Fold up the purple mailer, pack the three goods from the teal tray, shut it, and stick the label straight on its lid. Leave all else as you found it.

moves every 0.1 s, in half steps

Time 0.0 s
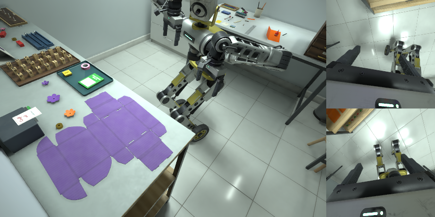C546 R525608488500600500454500589110e493565552 L565624412500600500454500589110e634587420

hold
R500496500 L500496500
R500484500e500484500 L500484500e500484500
R500466500e500466500 L500466500e500466500
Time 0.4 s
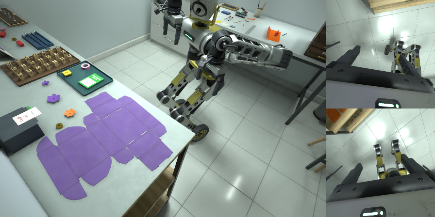C546 R525605488500600500454500589110e493564552 L565622412500600500454500589110e634586420

R500452500e500456500 L500452500e500454500
R500448500e502454499 L500448500e498452501
R500452500e502456499 L500452500e498454501
R500456500e500458500 L500456500e500456500
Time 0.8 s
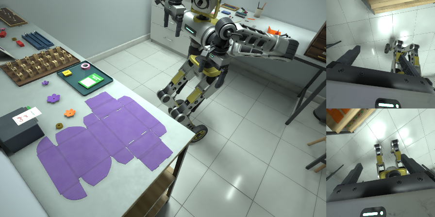C546 R525595488500600500454500589110e493554552 L565611412500600500454500589110e634576420

R500458500e500458500 L500458500e500458500
R500458500e500458500 L500458500e500458500
R500460500e500458500 L500460500e500458500
R500466500e498458501 L500464500e502462499
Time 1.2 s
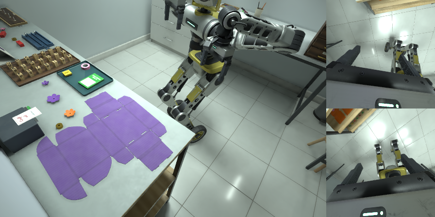C546 R525586488500600500454500589110e493545552 L565602412500600500454500589110e634567420

R500478500e496466500 L500476500e501472497
Le501488497
hold
hold
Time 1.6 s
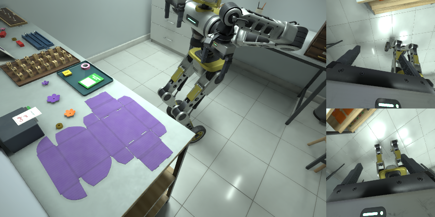C546 R525584488500600500454500589110e492541552 L564600412500600500454500589110e634563419

hold
hold
B500500502
B500500512
L500500500 B500500526
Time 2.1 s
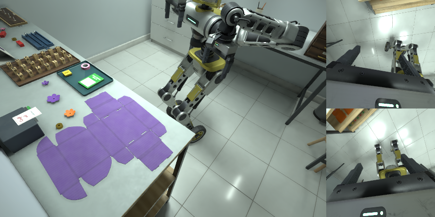C546 R526584487500600500452500588110e492541551 L567600411500600500452500588110e635563420

L502500499 B500500542
B500500555
R502500499 L503500501 B500500564
B500500570
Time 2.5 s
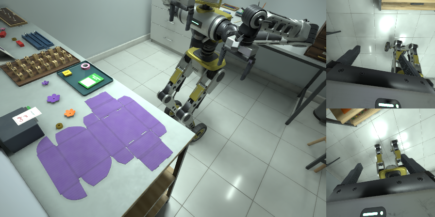C546 R534584479500600500438500578110e490541537 L588600411500600500438500578110e652564430

B500500573
B500500572
B500500567
B500500558
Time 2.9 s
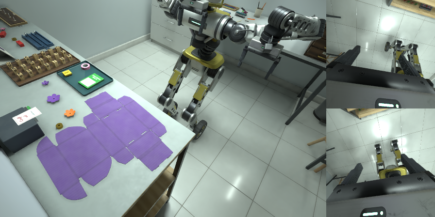C546 R545584471500600500425500566110e491541518 L610600414500600500424500565110e671564447

B500500546
B500500532
L499500498 B500500517
B504500505
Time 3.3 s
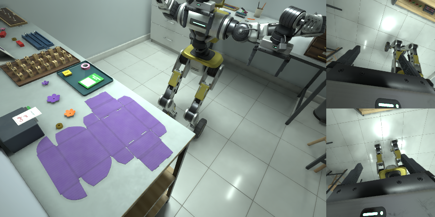C546 R551584468500600500418500557110e493541509 L622600418500600500418500557110e680564457

L497500499 B513500498
R497500499 B526500497
B539500497
B550500496
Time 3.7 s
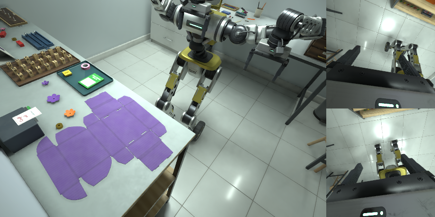C546 R543584458500600500419500558110e487541502 L614600408500600500418500558110e673563448

B558500495
L499500498 B563500495
R499500498 B564500496
B563499496
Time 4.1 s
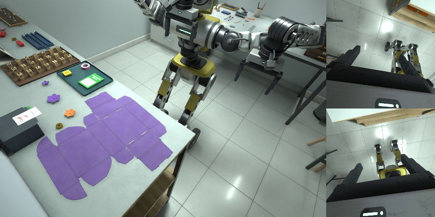C546 R529584439500600500419500559110e472541482 L598600388500600500419500559110e657563426

B559499495
B553500495
B543500496
B532500498
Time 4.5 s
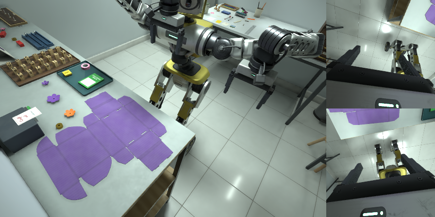C546 R513584420500600500420500560110e458541465 L582600367500600501420500560110e642563406

B519500499
hold
hold
hold
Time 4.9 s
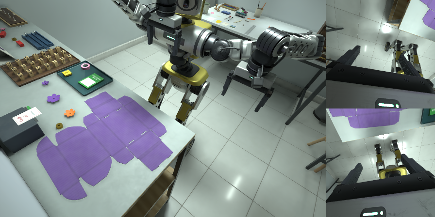C546 R511584418500600500420500560110e455541461 L580600365500600500420500560110e639563402

hold
hold
hold
hold
hold
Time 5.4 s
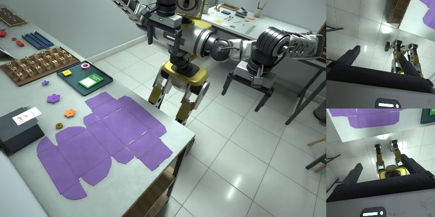C546 R511584418500600500420500560110e455541461 L580600365500600500420500560110e639563402

L498502497498502501500
L496502493498506504500
L492504491496512505500
L488504489494516506500
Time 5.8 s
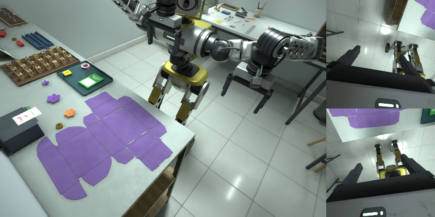C546 R511584418500600500420500560110e455541461 L579601364497600498424499565110e640565401

L486506485493518507500
L483506480490522511500e503518493
L478508476487526513500
L472506475484532512500
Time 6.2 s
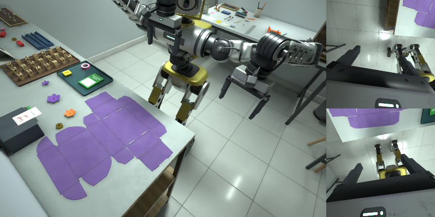C546 R511584418500600500420500560110e455541461 L575602359489599491436499577110e640569400

L468506473481536512500
L464504469480538513500
L458502467476542515500
L453498466472544515500
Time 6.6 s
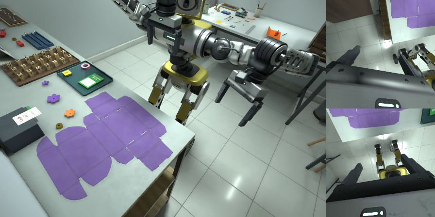C546 R511584418500600500420500560110e455541461 L567603353475595481462508592110e640577395

L448496467468548513500
L443492465464550514500
L435484465459552514500
L430476468454554513500
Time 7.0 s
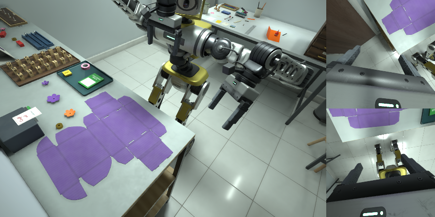C546 R511584418500600500420500560110e455541461 L556601346459586470491529595110e637586390

L425472472448556511500e478548469
L420464475444556512500e480530475
L416454480436556512500
L410444486428554510500
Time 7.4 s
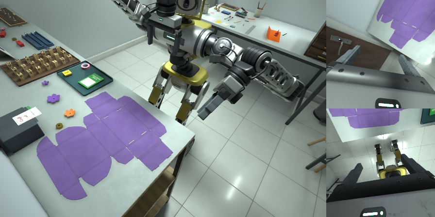C546 R511584418500600500420500560110e455541461 L537592340435564458526570566110e631596383

L406434493420552508500
L394420505410550507500e436540458
L388416521407542507500e428530458
L393426532418528509500e429518462
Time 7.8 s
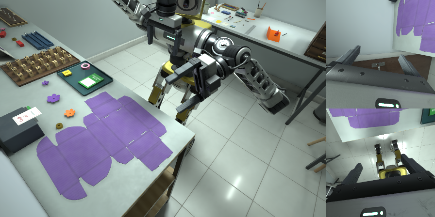C546 R511584418500600500420500560110e455541461 L517578341419535453536593509110e617604374

L408450534441512511500e441504471
L424474526462500515500e458494479
L436492515473496517500e470488486
L441504504475500520500e486490492
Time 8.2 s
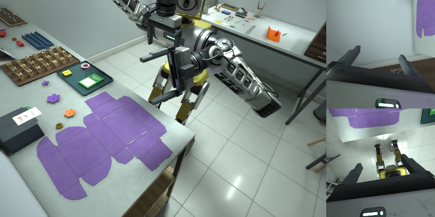C546 R511584418500600500420500560110e455541461 L498571346415508447526593473110e607603369

L445516499471510518500e502492499
L447528505464520511500e506494501
L449534520456528504500e506496501
L452540537447534498500e500496500
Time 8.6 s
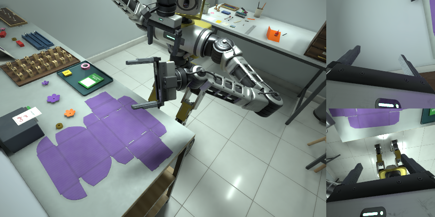C546 R511584418500600500420500560110e455541461 L488576348409491459514585449110e607602368

L460540553438538492500e504494500
L467536571431542489500e501488497
L475534584423546487500
L485534592414548488500
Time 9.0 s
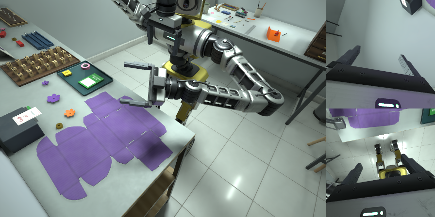C546 R511584418500600500420500560110e455541461 L480585364401488500495542409110e606600368

L495534593409548491500
L504538589406550490500
L512546580405550492500
L523552566406552493500e481472493
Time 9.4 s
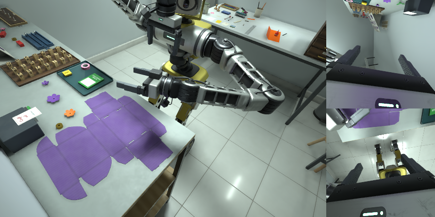C546 R511584418500600500420500560110e455541461 L481594382408509538461477411110e604596366

L530558552406552493500e484470494
L536560534410552493500e484470494
L543564515415550490500e488474496
L548562498422548488500e489470498
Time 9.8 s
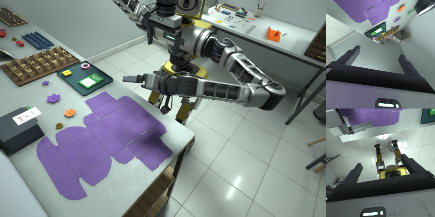C546 R511584418500600500420500560110e455541461 L488605388425540552436439454110e601590365

L553560486427548485500
L554554473432546482500
L554546461438542480500
L556538453444540479500
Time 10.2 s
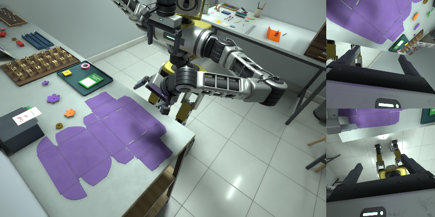C546 R511584418500600500420500560110e455541461 L501618382452577542421441517110e599585365

L556528450450538477500e491472501
L555520449455534477500
L551512449459530476500
L549506450464526477500
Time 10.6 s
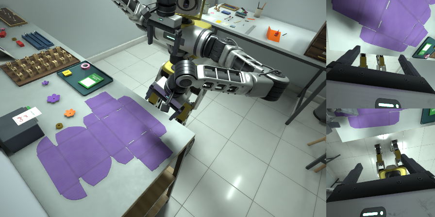C546 R511584418500600500420500560110e455541461 L512621371475594523422466552110e597580365

L544500453469522477500
L540496458474518478500
L536494463478516481500
L532492468482512483500
